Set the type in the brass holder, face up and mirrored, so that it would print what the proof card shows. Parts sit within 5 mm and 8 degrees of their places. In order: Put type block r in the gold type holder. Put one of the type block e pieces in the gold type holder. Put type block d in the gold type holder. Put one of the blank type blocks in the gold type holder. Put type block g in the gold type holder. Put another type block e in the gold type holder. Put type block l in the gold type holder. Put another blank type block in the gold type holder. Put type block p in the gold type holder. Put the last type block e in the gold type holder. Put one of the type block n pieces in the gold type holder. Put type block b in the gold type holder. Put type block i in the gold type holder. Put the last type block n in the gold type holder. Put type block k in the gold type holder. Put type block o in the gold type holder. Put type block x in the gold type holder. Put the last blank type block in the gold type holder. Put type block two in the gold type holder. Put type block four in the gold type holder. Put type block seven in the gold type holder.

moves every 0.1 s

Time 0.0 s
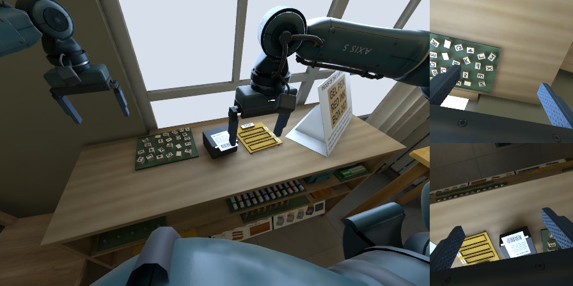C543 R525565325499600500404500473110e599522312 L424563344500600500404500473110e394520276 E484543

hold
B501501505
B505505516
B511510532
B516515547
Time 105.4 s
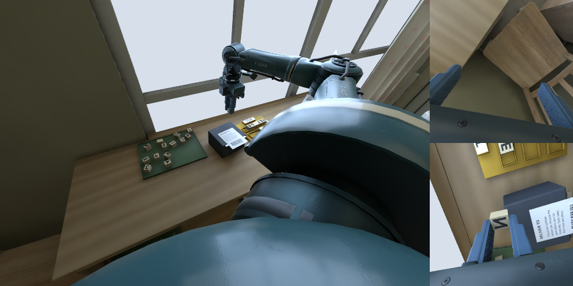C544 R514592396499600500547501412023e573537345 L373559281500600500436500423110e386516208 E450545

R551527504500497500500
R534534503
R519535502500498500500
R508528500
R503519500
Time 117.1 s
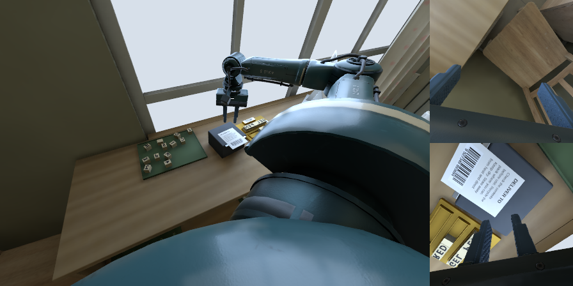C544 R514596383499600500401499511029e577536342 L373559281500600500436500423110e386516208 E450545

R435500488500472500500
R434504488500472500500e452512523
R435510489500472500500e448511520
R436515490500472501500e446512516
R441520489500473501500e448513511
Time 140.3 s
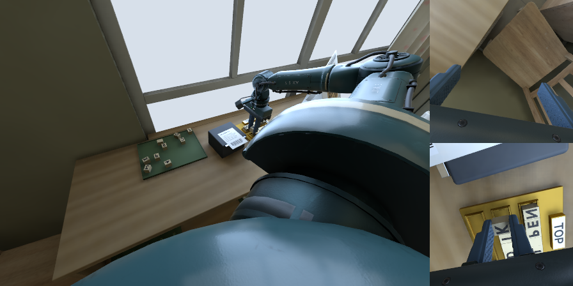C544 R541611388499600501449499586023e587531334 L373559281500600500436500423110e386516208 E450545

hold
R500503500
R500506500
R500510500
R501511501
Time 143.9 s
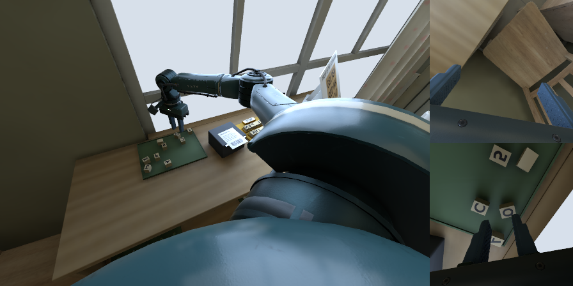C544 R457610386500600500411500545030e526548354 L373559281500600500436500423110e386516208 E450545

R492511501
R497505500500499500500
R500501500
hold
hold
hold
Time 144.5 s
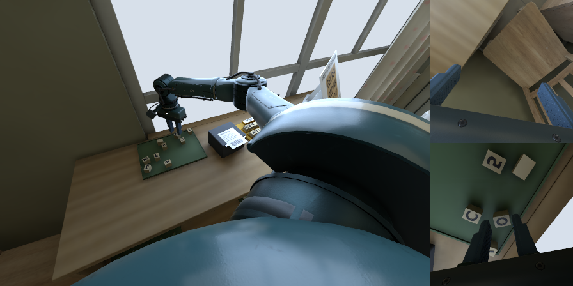C544 R455613386499600500410499543030e523550354 L373559281500600500436500423110e386516208 E450545

R500503500500501501500
R500507501
R500511500
R500512500
R500509500
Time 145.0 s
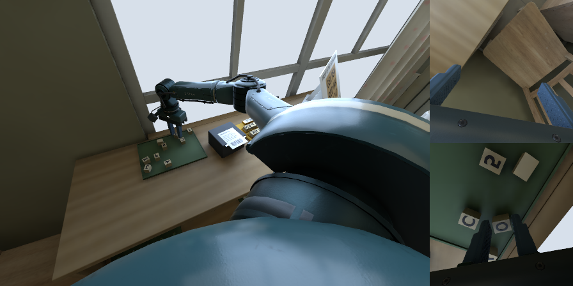C544 R455617386499600500410499544030e523551353 L373559281500600500436500423110e386516208 E450545

R500506500
hold
hold
R500500500500500500470
hold
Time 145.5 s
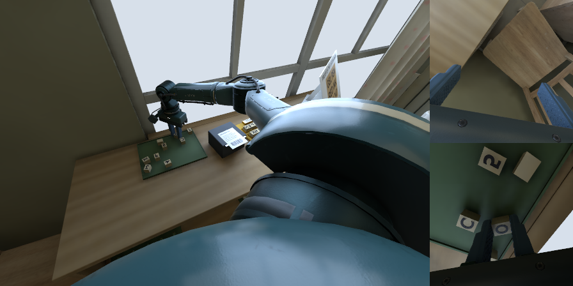C544 R455619386498600500410499544025e523552353 L373559281500600500436500423110e386516208 E450545

hold
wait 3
R500495500
R500490500
R500484500
R501481500
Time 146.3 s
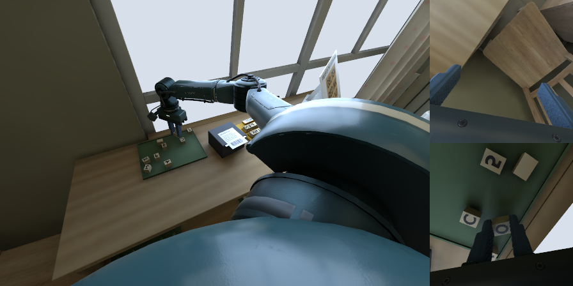C544 R455616386499600500410499544023e524550353 L373559281500600500436500423110e386516208 E450545

R509477501500502500500
R520475501500505500500
R535473502500507500500
R548473502499508500500
R558474502499509500500
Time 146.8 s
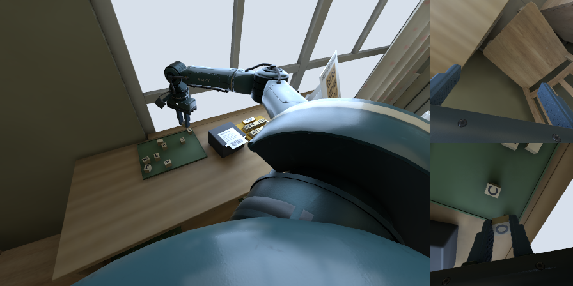C544 R469602387498600501415498552023e539545355 L373559281500600500436500423110e386516208 E450545

R564476502499509499500
R568481502500509499500
R569486502499510500500
R570491502499510500500
R571497502499510499500
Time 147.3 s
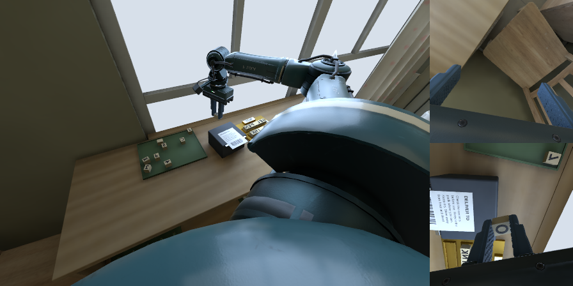C544 R505592388498600500425498566023e569538347 L373559281500600500436500423110e386516208 E450545

R570503502500510499500
R569509502500510500500
R568517502500509500500
R566523502500509500500
R560527502500509500500
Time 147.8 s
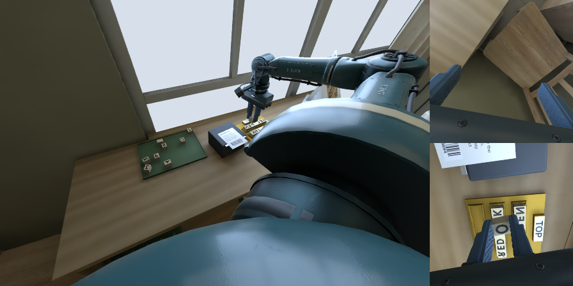C544 R541599389498600501438498578023e589530332 L373559281500600500436500423110e386516208 E450545

R553528502500509500500e514496484
R545524502500507499500
R537518501500506500500
R527511500500504500500
R518505500500503500500
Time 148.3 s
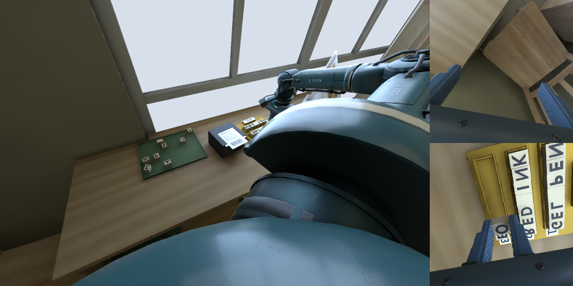C544 R564610390498600501448498585023e594528326 L373559281500600500436500423110e386516208 E450545

R509502501
hold
hold
hold
R499503499
R499507499
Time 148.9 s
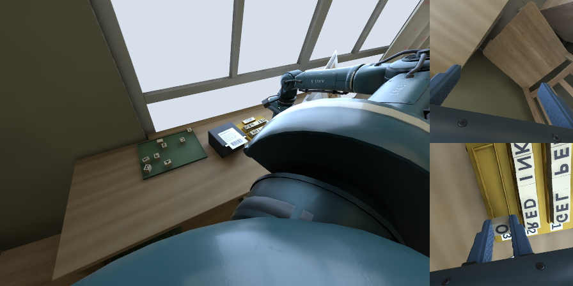C544 R566611390498600501449499586023e594528326 L373559281500600500436500423110e386516208 E450545

R499510500
R501511501
R502511501500499500500
R502510501
R501508501
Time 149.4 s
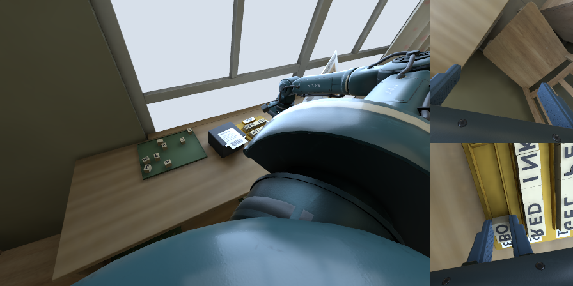C544 R566617391498600500448499586023e593529327 L373559281500600500436500423110e386516208 E450545

R501505500
hold
R500501500
hold
hold
R500501500500500500510
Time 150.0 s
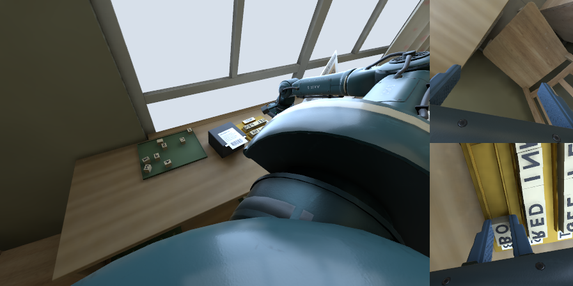C544 R567618391498600501448499586024e592529328 L373559281500600500436500423110e386516208 E450545

R500501500500500500507
hold
hold
R499496500
R499489500
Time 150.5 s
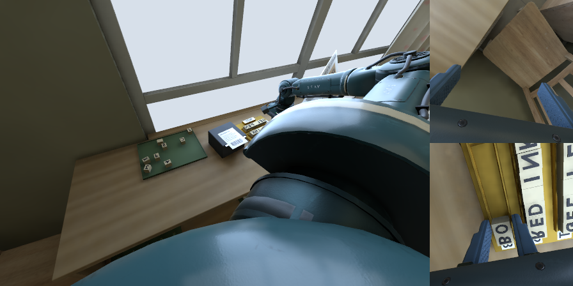C544 R566618391498600501448499586030e592529328 L373559281500600500436500423110e386516208 E450545

R496482499500498500500
R488478496500493500500
R474475492500488500500
R460474488499484500500
R450475485499480499500e496505506
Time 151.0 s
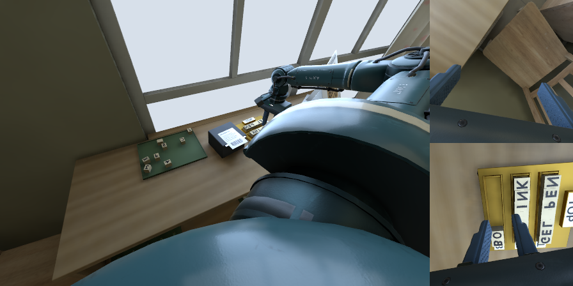C544 R553605387499600500433499574030e594528326 L373559281500600500436500423110e386516208 E450545

R442477483500478500500
R437480482500477500500
R435484481500477500500
R434488481500477500500
R434492481499477500500
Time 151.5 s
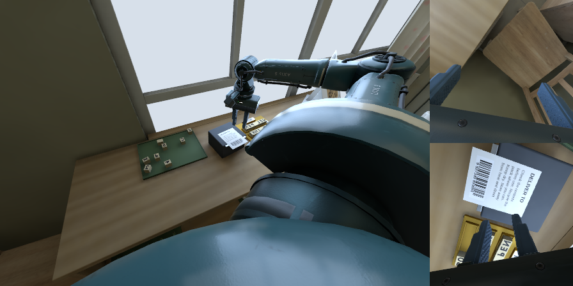C544 R519596376499600500408499539030e585532335 L373559281500600500436500423110e386516208 E450545

R434496480499477500500
R433499480500477500500
R434503480500477500500
R434506481500477501500e448514524
R434510481500477501500e445512520
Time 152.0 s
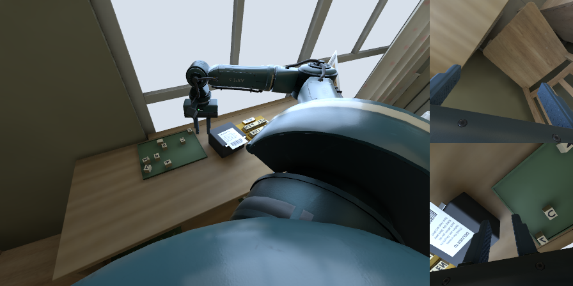C544 R484597366500600500400500497030e561541350 L373559281500600500436500423110e386516208 E450545

R434513481500477500500e440512516
R436517480500478500500e440514510
R436519481500478501500e438512505
R439521482500478501500e441514499
R443521484500479501500e444514494
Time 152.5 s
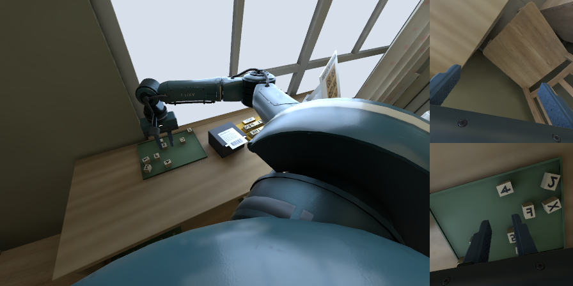C544 R450606355500600499410500457030e528548354 L373559281500600500436500423110e386516208 E450545

R451520485500481501500e451512491
R459517488501485501500e459509490
R469513491500489500500e469505491
R479509494500492501500
R488504497500495501500
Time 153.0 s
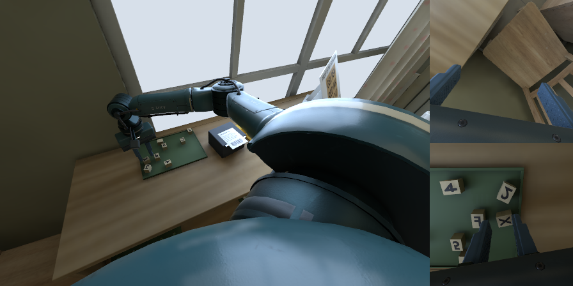C544 R433613350500600500422500438030e508552350 L373559281500600500436500423110e386516208 E450545

R495502499
hold
hold
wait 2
R501503500
R501507500
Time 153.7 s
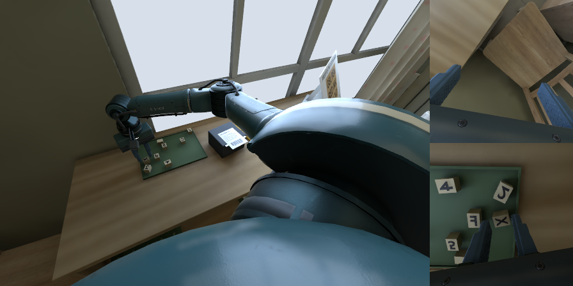C544 R432614349500600500422499437030e507552349 L373559281500600500436500423110e386516208 E450545

R500511500
R500512500
R500509499
R500505499501500501500
hold
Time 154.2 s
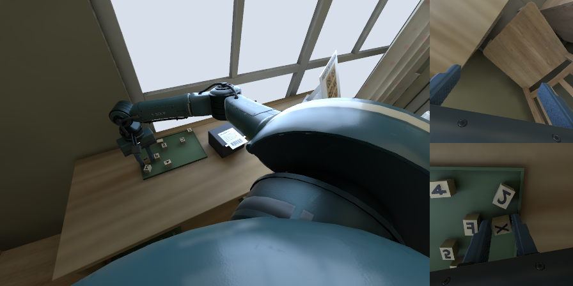C544 R432618349500600500422500437030e507554349 L373559281500600500436500423110e386516208 E450545

R500501500500500500500
hold
R500500500500500500470
hold
hold
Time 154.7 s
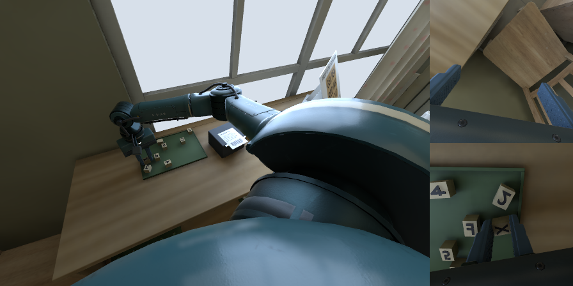C544 R432619349499600500422500437023e507554349 L373559281500600500436500423110e386516208 E450545

hold
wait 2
R500495500
R500490500
R499484500
R501482501500501500500
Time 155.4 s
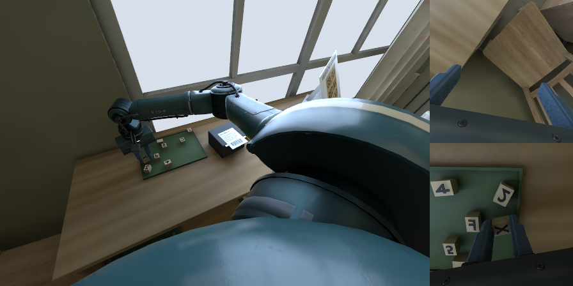C544 R432615349499600500422499437023e507553349 L373559281500600500436500423110e386516208 E450545

R510480503500505500500
R521479506500510500500
R535479511499515500500
R547480514499518500500
R556482516499521499500
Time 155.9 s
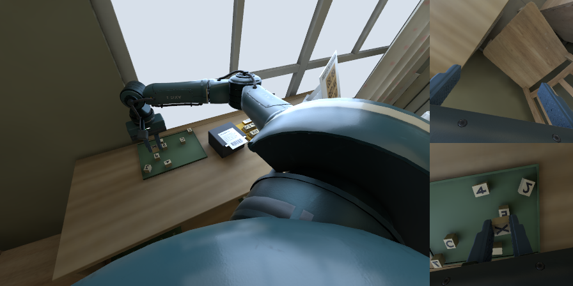C544 R443605353498600500413499451023e522548354 L373559281500600500436500423110e386516208 E450545

R561483517500522499500
R563484518500523499500
R564486518499523499500
R564488518499523500500
R564490518500523500500
